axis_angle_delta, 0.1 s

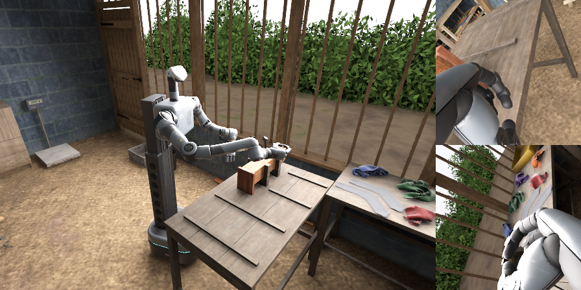R 800 -88 1177, 14 99 4, 94 -12 -32, 0, tips 18 35 107, 24 53 109, 6 45 65, -13 42 58. L 414 93 886, -1 -1 -100, -29 96 0, 6, tips 17 -30 107, 25 -62 109, 6 -44 75, -13 -41 66. Base. Camera 873 -1435 1815, -30 85 -44, 94 34 0

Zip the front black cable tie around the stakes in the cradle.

right position: -1.4 0.5 -3.9; rotation: 0.26 0.27 0.93 1.2; thumb: 0.0 0.2 -0.2; index: 0.0 -0.3 -0.1; middle: 0.0 0.0 0.0; ring: 0.0 0.0 0.0
left position: 0.0 0.0 0.0; gripper: 0.6; thumb: -0.1 0.0 0.0; index: 0.0 -0.1 0.0; middle: 0.0 0.0 0.0; ring: 0.0 0.0 0.0
base: 0.0 0.0 0.0
